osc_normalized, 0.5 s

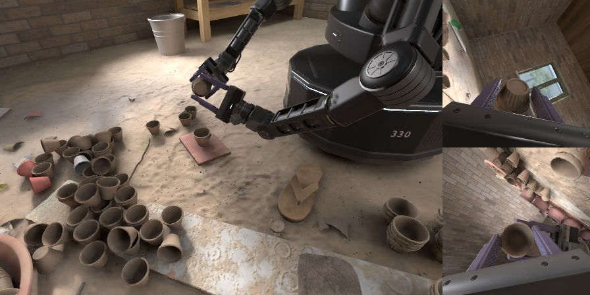R 597 159 225, 20 98 0, -65 13 -75, 65. L 593 192 239, 89 -32 33, -43 -34 84, 63. Camera 395 876 554, 15 -76 -63, -99 -16 -5

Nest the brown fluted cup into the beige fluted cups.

[0.007, -0.023, -0.005, -0.013, -0.007, 0.014, -0.14, -0.028, 0.037, -0.006, 0.000, 0.000, 0.000, -0.28]
